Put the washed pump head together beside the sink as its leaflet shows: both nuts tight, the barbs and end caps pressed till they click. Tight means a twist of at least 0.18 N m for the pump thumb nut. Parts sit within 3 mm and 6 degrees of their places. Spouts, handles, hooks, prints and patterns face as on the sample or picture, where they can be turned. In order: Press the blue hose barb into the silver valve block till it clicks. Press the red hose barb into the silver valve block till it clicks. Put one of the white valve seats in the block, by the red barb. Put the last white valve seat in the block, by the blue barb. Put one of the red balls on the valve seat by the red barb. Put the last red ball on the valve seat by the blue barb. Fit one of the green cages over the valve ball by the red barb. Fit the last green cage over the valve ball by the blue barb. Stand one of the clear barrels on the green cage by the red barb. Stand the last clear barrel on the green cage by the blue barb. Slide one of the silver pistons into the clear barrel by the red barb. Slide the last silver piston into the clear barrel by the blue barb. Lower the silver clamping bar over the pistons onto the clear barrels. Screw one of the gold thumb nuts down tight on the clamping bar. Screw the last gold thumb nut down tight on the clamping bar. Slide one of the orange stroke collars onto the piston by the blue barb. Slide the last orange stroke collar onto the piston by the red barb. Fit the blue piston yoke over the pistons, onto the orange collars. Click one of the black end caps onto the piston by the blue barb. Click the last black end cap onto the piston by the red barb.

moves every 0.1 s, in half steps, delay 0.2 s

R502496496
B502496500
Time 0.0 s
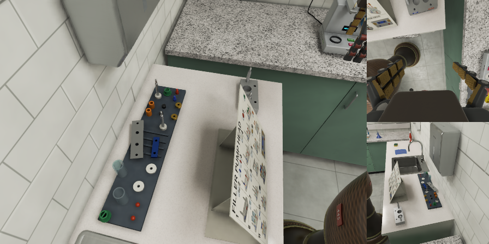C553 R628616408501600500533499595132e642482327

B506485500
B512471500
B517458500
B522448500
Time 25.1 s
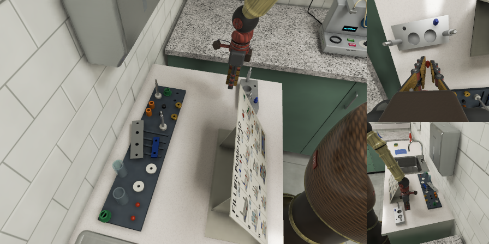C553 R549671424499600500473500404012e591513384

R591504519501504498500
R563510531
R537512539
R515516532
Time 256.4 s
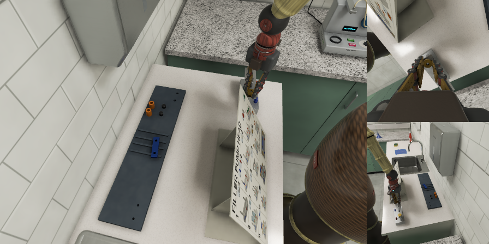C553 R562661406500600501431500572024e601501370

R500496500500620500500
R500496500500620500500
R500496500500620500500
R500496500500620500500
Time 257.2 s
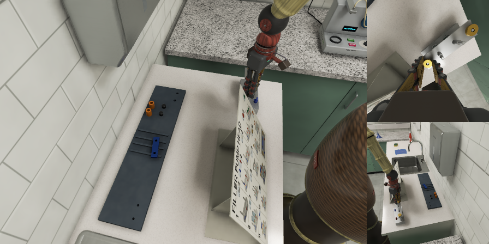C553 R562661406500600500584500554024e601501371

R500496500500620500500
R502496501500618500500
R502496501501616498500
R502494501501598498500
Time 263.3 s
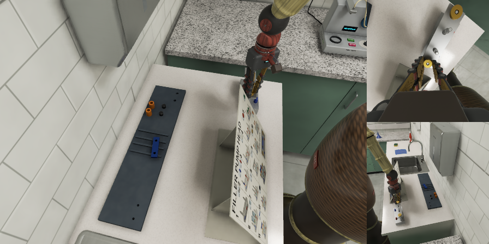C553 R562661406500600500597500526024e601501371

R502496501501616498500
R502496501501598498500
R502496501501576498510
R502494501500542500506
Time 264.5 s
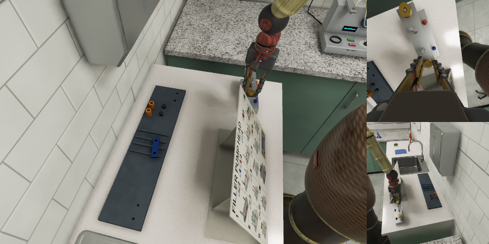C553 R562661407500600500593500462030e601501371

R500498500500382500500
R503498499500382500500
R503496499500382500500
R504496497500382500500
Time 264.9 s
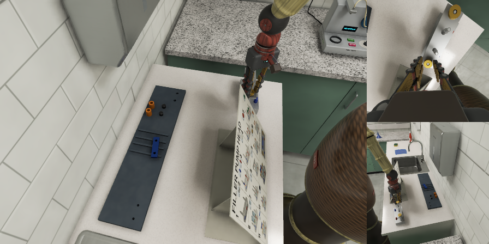C553 R562661407500600500591500542030e601501370

R502496496500380500500
R502498496500380500500
R501498498500382500500
R501496498499382502500
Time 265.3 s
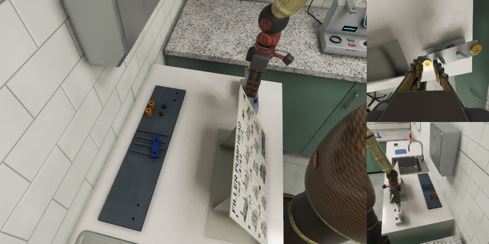C553 R562661407500600500531500595030e601501370

R501496498499382502500
R502496496502382501500
R502498496502380501500
R502496496500380500500
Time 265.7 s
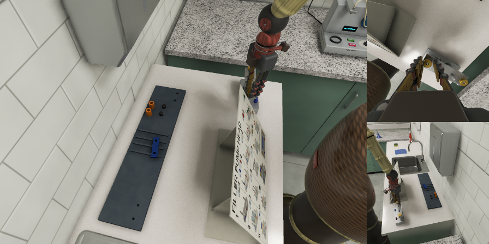C553 R562661407500600500451500587030e601501371

R503498499500382500500
R503496499500382500500
R503498499500384500487
R501496498500394500500
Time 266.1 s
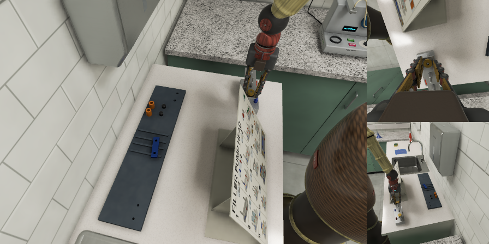C553 R562661406500600500403500524030e601501370

R501496498499414502500
R502496496499448502500
hold
R502498496500496500500
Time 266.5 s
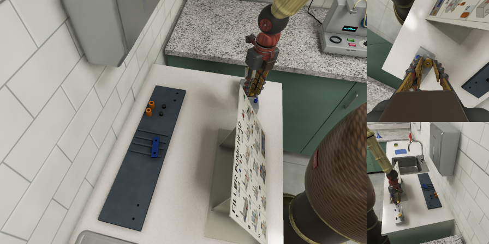C553 R562661407500600500414500449030e601501371

hold
hold
hold
hold
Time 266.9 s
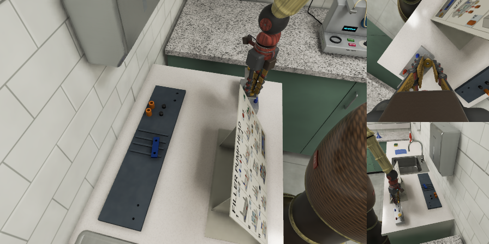C553 R562661406500600500416500445024e601501370

R503496499502500501504
R503496499502506501500
R503496499501532498500
R503496499500564500500
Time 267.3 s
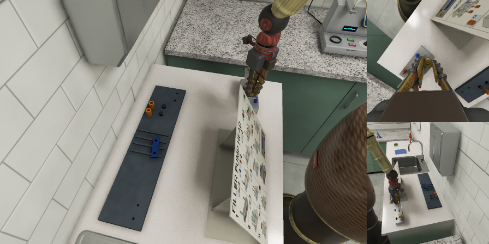C553 R562661406500600500416500445024e601501370

R503496499500594500500
R503496499501610498500
R501496498500618500500
R501496498500618500500
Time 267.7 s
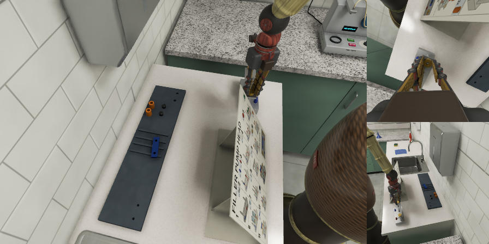C553 R562661406500600500402500481024e601501370

R501496498498618499500
R501496498498620499500
R501496498498620499500
R501496498498620499500
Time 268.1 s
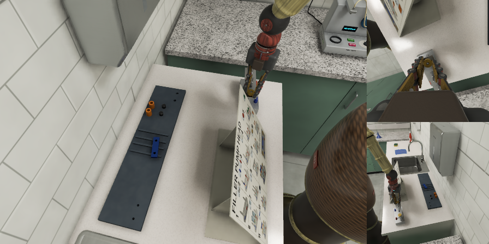C553 R562661406500600500419499558024e601501370

R501496498498620499500
R500496500500620500500
R500496500500618500500
R500496500500618500500
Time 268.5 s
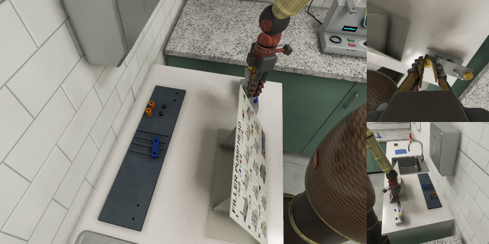C553 R562661406500600500488499599024e601501370

R500496500500620500500
R500496500500620500500
R500496500500620500500
R500496500500620500500
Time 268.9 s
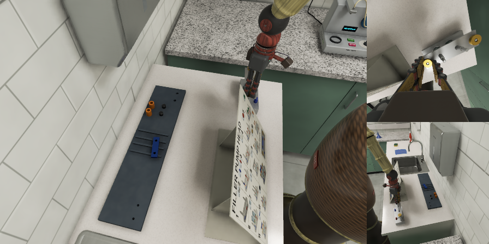C553 R562661406500600500565500576024e600501371

R499496502502620501500
R501496503502620501500
R501496503500620500500
R502496501500614500500
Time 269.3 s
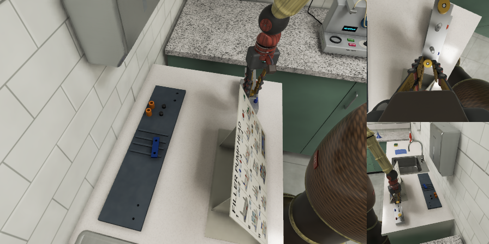C553 R562661406500600500600500494024e601501371

R503498499500464500500
hold
hold
hold
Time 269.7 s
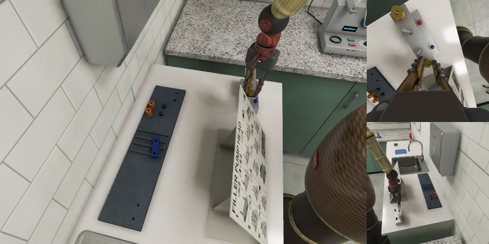C553 R562661406500600500586500450025e601501371

hold
R501496498500524500490
R501496498500552500500
R501496498500570500500
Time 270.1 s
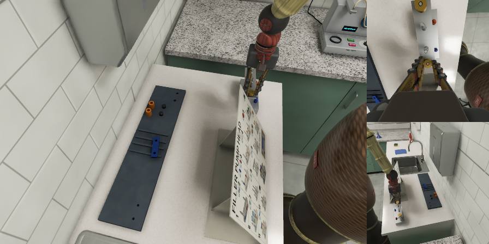C553 R562661406500600500598500478024e601501371

R503498499502568501500
R502498501502548501500
R503498499
hold
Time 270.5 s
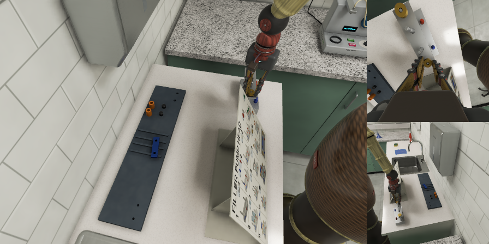C553 R562661406500600500583500444024e601501371

hold
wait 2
R503496499500504500510
R503496499500502500506
hold
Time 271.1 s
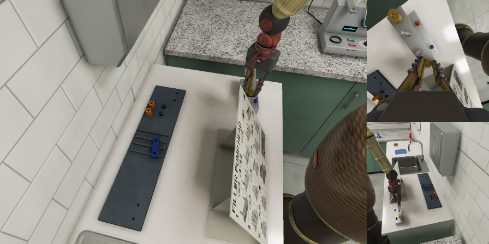C553 R562661406500600500578500437024e601501371

hold
R501498498500502500500
hold
hold
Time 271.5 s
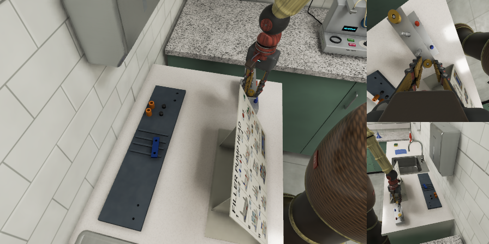C553 R562661406500600500577500437033e601501371

hold
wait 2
R502482496
R499468497504500497500
R481454497510496494500
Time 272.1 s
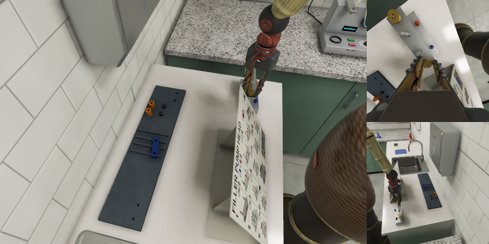C553 R562661406500600500577500436030e601501371

R462454492516490490503
R446458491519484489500
R443468489519478489500
R444474492518476491500
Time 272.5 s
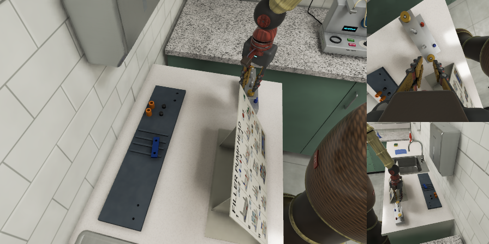C553 R557653406504600508580501440030e601497365

R444478492519476494500
R445480493519476494500
R443484494518474496500
R435488492515472496500
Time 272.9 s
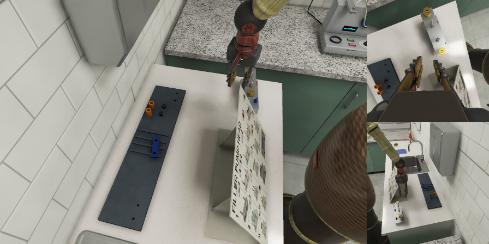C553 R543648404508597523590504456033e594497357

R426494492512470499500
R419500493506468501500
R416508494502466501500
R414514493500464500500
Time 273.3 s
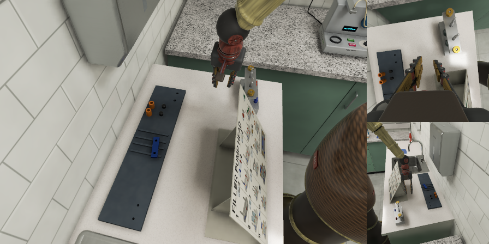C553 R531647402504595532596505473033e590500353

R417518492500464500500
R417520492499464502500
R417524492499466502500
R419526493499466502500
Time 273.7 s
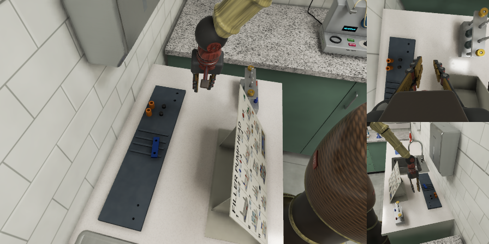C553 R513650401497595533600504497033e581505353

R419528493499464502500
R419528493499464502500
R418530494501464503500
R420532494501464503500
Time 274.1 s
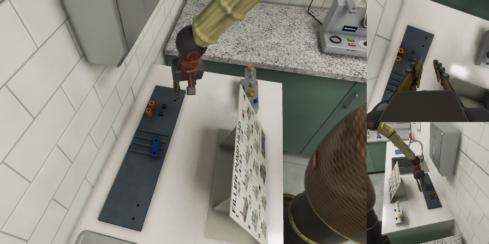C553 R496656399490595530598504521033e572512354

R422534494499464502500
R422534495498466504500
R427536495498468504500
R437536495501476503500
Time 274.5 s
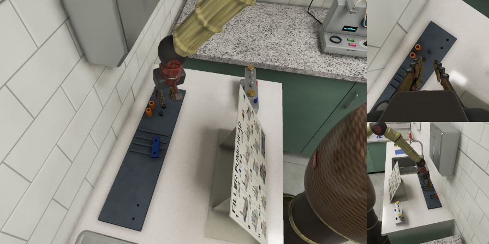C553 R479663397483595527590504544033e563522355

R451534495501484503500
R471528499
R488520501499498502500
R499506502
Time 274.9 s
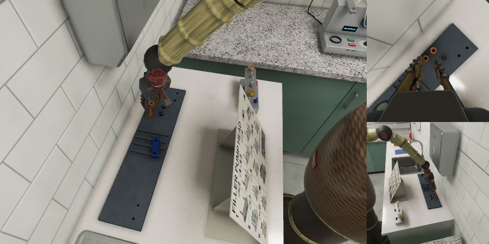C553 R466671396479595524582504557033e556532356

hold
hold
hold
hold
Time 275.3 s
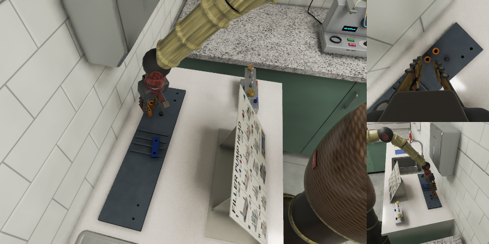C553 R465673396478595524582505557033e554535357

hold
hold
R503496504
R504496504
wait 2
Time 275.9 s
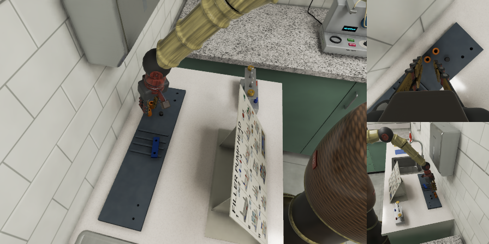C553 R465673396478595524582505557033e554535357

hold
R494504504499502497500
R487512507497502492500
R487528509496502489500
R493536510496502489500
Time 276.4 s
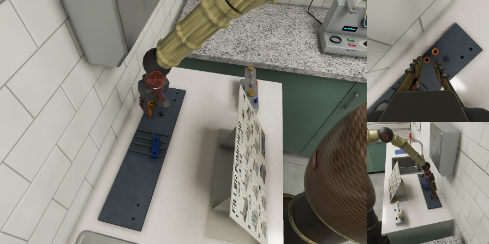C553 R465674397479595524582504557033e554536357

R499532506
R503518504
R504506500
hold
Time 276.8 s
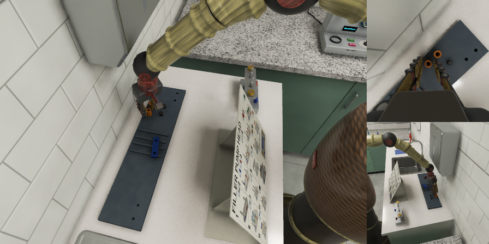C553 R462681398486597522583500555033e549545359

hold
R502498501500500500483
hold
R504496502
